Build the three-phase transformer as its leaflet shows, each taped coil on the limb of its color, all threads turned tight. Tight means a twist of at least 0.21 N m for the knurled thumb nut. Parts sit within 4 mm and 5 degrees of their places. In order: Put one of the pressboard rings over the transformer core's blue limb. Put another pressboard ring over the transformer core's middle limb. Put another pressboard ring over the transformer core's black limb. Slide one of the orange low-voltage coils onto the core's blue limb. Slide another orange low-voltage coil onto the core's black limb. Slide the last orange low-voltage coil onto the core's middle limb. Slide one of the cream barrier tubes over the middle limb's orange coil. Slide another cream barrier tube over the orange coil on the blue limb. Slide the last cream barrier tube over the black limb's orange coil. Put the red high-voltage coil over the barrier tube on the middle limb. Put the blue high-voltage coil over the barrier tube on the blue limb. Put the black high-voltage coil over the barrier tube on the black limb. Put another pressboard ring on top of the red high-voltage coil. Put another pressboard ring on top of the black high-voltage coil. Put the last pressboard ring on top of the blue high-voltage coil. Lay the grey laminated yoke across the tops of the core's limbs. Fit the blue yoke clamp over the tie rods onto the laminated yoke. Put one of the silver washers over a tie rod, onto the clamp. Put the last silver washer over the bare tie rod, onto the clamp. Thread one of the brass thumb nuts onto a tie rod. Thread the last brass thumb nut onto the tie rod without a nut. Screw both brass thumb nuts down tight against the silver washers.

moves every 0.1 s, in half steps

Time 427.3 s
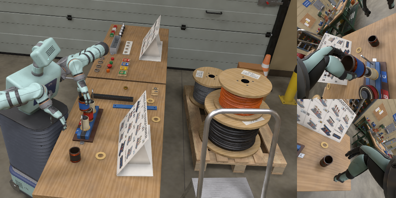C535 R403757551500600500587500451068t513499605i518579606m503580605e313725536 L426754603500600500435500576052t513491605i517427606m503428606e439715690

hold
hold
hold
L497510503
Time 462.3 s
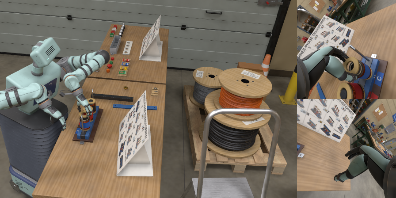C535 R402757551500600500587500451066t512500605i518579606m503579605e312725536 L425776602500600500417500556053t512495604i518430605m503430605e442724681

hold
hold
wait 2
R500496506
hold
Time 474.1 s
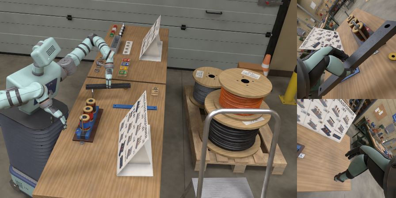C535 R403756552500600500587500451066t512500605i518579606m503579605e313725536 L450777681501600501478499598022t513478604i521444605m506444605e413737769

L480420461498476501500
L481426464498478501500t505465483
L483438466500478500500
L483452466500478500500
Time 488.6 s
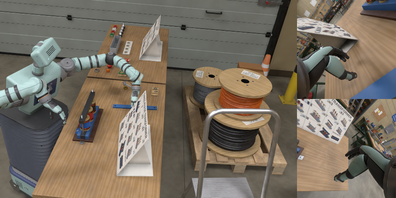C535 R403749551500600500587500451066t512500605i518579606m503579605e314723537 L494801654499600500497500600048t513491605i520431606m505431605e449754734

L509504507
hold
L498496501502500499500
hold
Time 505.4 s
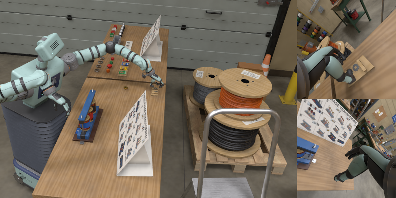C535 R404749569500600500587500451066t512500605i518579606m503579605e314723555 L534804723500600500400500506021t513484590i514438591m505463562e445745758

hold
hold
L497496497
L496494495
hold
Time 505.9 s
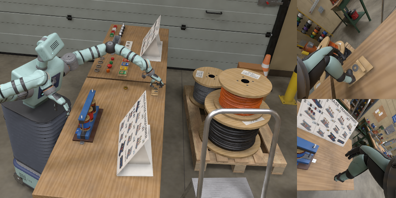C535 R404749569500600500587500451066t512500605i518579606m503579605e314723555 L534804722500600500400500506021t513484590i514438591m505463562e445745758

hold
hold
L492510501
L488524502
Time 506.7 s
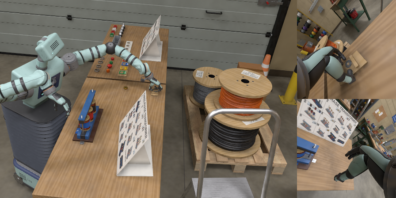C535 R404749569500600500587500451066t512500605i518579606m503579605e314723555 L532812722500600500400500506021t513484590i514438591m505463562e446746758

L497508499
hold
hold
L498498501i500499501
L498500501
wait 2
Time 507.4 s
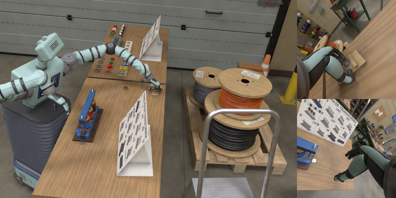C535 R403749569500600500587500451066t512500605i518579606m503579605e314723555 L532813722500600500400500506021t513484590i514438591m505463562e446747758

hold
Li499499501
hold
hold
L498502501
hold
Li499498502
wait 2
L496502501499500496500
L496502501500500494500
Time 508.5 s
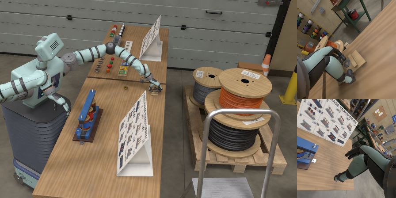C535 R403749569500600500587500451066t512500605i518579606m503579605e315723555 L532813722503600499400503506021t513484590i514438591m505463562e446747758

L498502501501500496500i499497502
L498502501t500500501
hold
Lt501500501
Lt501498500i500502500
Lt501495500i501505500
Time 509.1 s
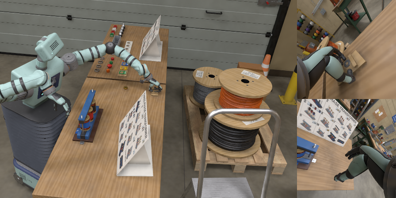C535 R403749569500600500587500451066t512500605i518579606m503579605e315723555 L532813722504600499400504506021t513484590i513437592m505463562e445747759

hold
Li501505500
Li500505500
Li500505500
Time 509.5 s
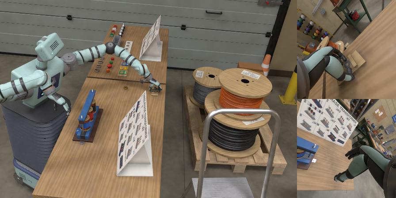C535 R403749569500600500587500451066t512500605i518579606m503579605e315723555 L532813722504600499400504506014t514479590i514443592m505463562e445747759

Lt501498500i501505500
Lt501497500i501505500
Lt501496500i501505500
Lt500499500i500501499
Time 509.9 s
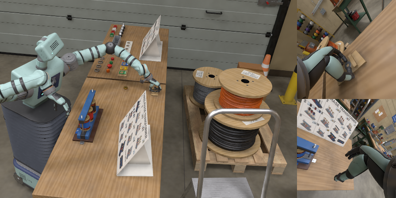C535 R403749569500600500587500451066t512500605i518579606m503579605e315723555 L532813722504600499400504506011t514478590i515446592m505463562e445747759

Lt500497499i500504498m500500497
hold
Lm500500497
Lm500500497
hold
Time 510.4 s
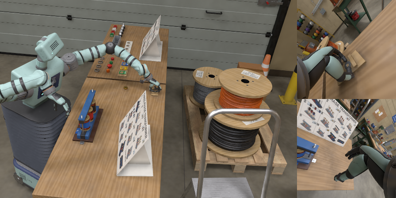C535 R403749569500600500587500451066t512500605i518579606m503579605e315723555 L532813722504600499400504506011t514477590i515446592m505463558e445747759

hold
Li501505498m500500497
hold
hold
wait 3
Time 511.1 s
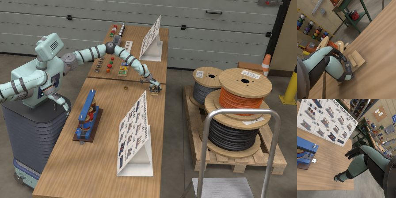C535 R403749569500600500587500451066t512500605i518579606m503579605e315723555 L532813722504600499400504506011t514477590i515446592m505463555e445747759

R498514482500504500500 L498496501
R497530461500510500500 L497492499
R496544442500514500500 L497484499
R492556431500516500500 L496476499
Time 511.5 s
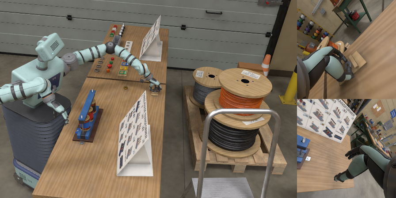C535 R403757559500600500583500444066t512500605i518579606m503579605e312726554 L532811722504600500400504506010t514478591i515446592m505463555e445746759

R490562423500516500500 L492464494500502500500
R491562420500518500500 L487452488499502503500
R494558424497518499500 L475454473499502503500
R495552434497514499500 L461462457501504502500
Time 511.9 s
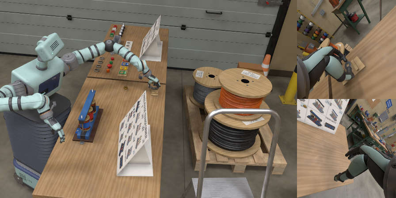C535 R402771542500600500575500434066t512500605i518579606m503579605e310731552 L528803717503600499400503507010t514478591i515446592m505463555e443743761

R495540451500512500500 L449468442501508504500
R494526466500508500500 L438472429499510504500
R496512482497504499500 L434474422499510503500e502480487
L434474422501508502500
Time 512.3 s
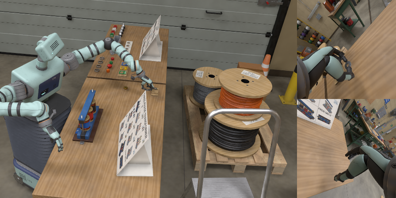C535 R402776535500600500572500430066t512500605i518579606m503579605e309733551 L515797701501600499401501514010t514478591i515446592m505463555e442739761

L432474422501508504500
L431476420499510503500t500497499i500504499m500499499
L433476420498510501500t500497499i500502500
L437476425501510502500t501499501i500500502m500500508
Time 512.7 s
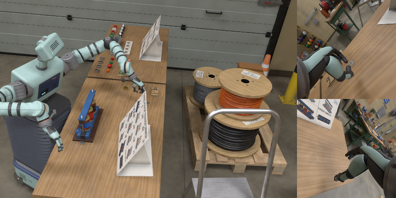C535 R402777535500600500572500430066t512500605i518579606m503579605e309733551 L502793685501600499402501520005t514474589i515451590m505462554e444736756

L460484455t500497501i500501502
L486494486t500496501i500501501
Lt500496500m500500502
Lt500498499i500503499
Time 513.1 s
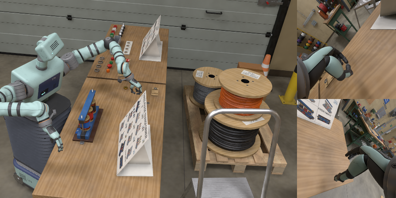C535 R402776535500600500572500430066t512500605i518579606m503579605e309733551 L497791679500600500403500523000t515470590i515452592m505463562e445734753

L501498502500502500500m500500499
L506504504500508500500t500504500i500497500
L516510509500516500500t499510502i498488500m500500501
L524514513500524500500t499512502i498485500m500500501
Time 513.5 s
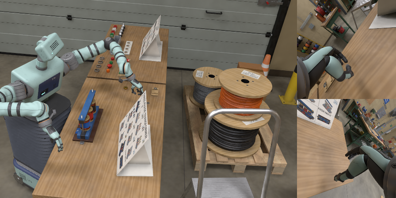C535 R402777535500600500572500430066t512500605i518579606m503579605e309733551 L500793680500600500405500531009t514476591i515446591m505463562e445736754

L529518515500528500500t499510500i498488500
L531520516500532500500i499494500
L531522516499534498500
L533522514497534499500
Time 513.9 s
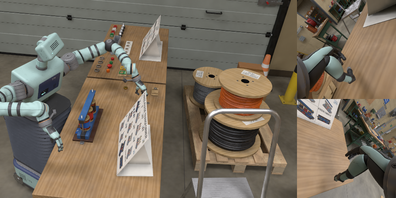C535 R402776535500600500572500430066t512500605i518579606m503579605e309733551 L507798683499600500416499554021t513484590i514437591m505463562e445740756

L533522514500532500500
L533522516500532500500
L531520516499532498500
L528516513499530498500
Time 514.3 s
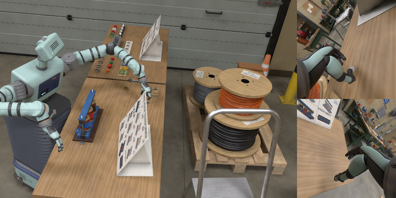C535 R402776535500600500572500430066t512500605i518579606m503579605e309733551 L515803687499600500431499573021t513484590i514437591m505463562e447745755

L523514511499524498500
L516510509499518498500
L509506507499512498500
L503500503499506498500
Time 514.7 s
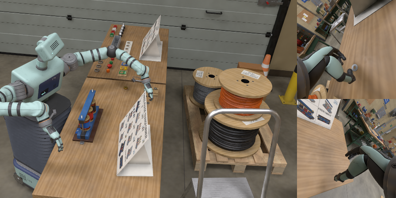C535 R402776535500600500572500430066t512500605i518579606m503579605e309733552 L519806688500600500441500581021t513484590i514437591m505463562e449750753

L500498500500502500500
hold
hold
L496496501
hold
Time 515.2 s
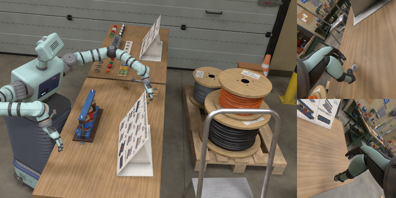C535 R402777535500600500572500430066t512500605i518579606m503579605e309733551 L519806688500600500441500581021t513484590i514437591m505463562e449750752

L498506501499500498500
L498518501497500497500
L498528501495500498500
L499532503497500497500
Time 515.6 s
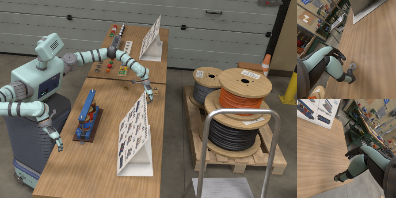C535 R402777535500600500572500430066t512500605i518579606m503579605e309733551 L519809688501600498441502581021t513484590i514437591m505463562e449753753

L499526503
L498518501e505506490
L496510501
hold
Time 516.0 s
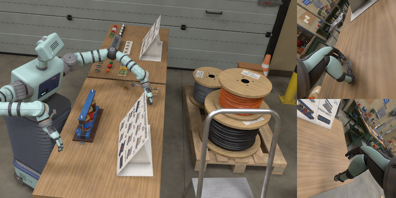C535 R402776535500600500572500430066t512500605i518579606m503579605e309733551 L519815688502600497441503581021t513484590i514437591m505463562e449754753

hold
hold
hold
L498500501t501501501
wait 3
L498502501
hold
hold
Lt501496500i501505500
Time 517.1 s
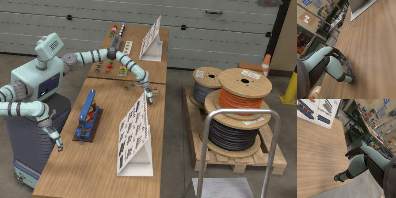C535 R402776535500600500572500430066t512500605i518579606m503579605e309733551 L519815688502600497441503581021t513484590i514437591m505463562e449754752

L498500501501500502500
Lt501495500i501505500
Li500505500
hold
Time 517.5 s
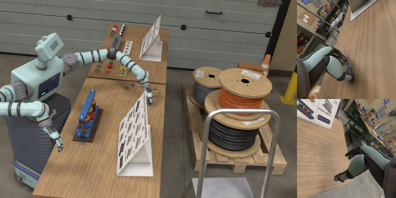C535 R402777535500600500572500430066t512500605i518579606m503579605e309733551 L519815688501600498441503581013t514479590i514444591m505463562e450754752

Lt500498501i500504501
Lt500498501i500504501
Lt500497500i500504500
Lt500499500i500501500
Lt500498499i500503499m500500499
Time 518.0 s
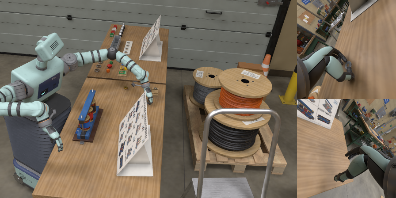C535 R402776535500600500572500430066t512500605i518579606m503579605e309733551 L519815688501600498441503581011t514478591i515446592m505463562e450754752

Lt501497499i501504498m500500497
hold
Lm500500497
Lt500498499m500500497
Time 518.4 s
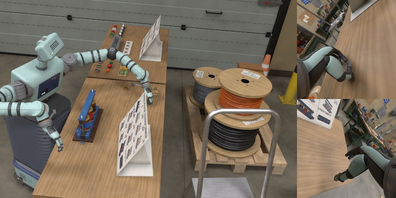C535 R402776535500600500572500430066t512500605i518579606m503579605e309733551 L519815688501600498441503581010t515477591i515446592m505463559e450754752

L498500501
L498496501m500500497
L498492501
L498486501
L497480503t500496498i501505498m500499498
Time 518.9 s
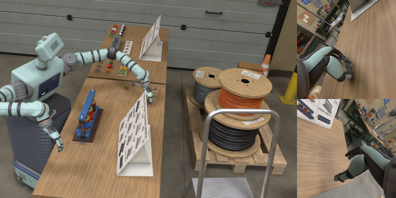C535 R402777535500600500572500430066t512500605i518579606m503579605e309733551 L519814688501600498441502581010t515477591i515447591m506463555e449753752

L498478507
L501478510
L507478519
L510480528
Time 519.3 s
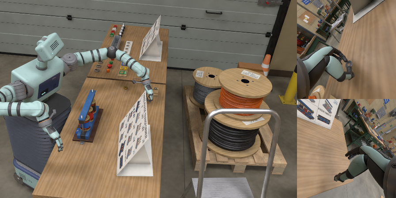C535 R402776535500600500572500430066t512500605i518579606m503579605e309733552 L520810691501600498441503581010t515477591i515447592m506462554e449752754

L516484539
L520486550
L523490558
L523494560
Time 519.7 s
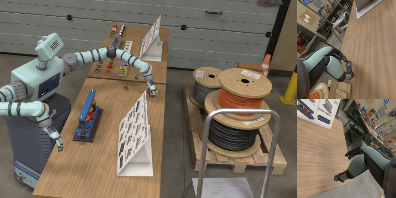C535 R402776535500600500572500430066t512500605i518579606m503579605e309733552 L524807699501600498441503581010t515477591i515447592m506462554e448753756

L522498556
L521500552
L518500545
L513500536
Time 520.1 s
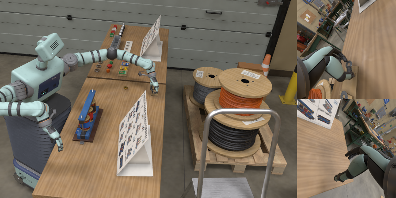C535 R402776535500600500572500430066t512500605i518579606m503579605e309733551 L530808713501600497441503581010t515477591i515447592m506462554e448756756

L508500527
L506500517
L501498508
hold
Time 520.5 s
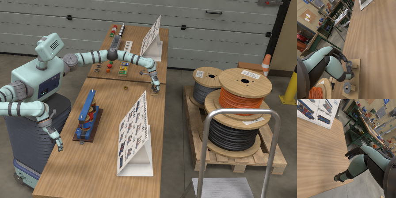C535 R402776535500600500572500430066t512500605i518579606m503579605e309733551 L532808717501600498441503581010t515477591i515447592m506462554e448757755

hold
hold
L498502501
L499508503
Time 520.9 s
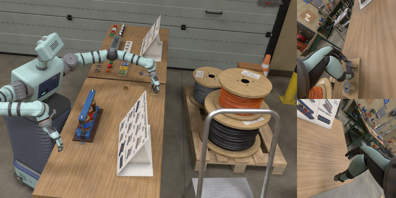C535 R402776535500600500572500430066t512500605i518579606m503579605e309733551 L532809717501600498441503581010t515477591i515447592m506462554e448758755

L498508501
L496504501
L496500501
hold
hold
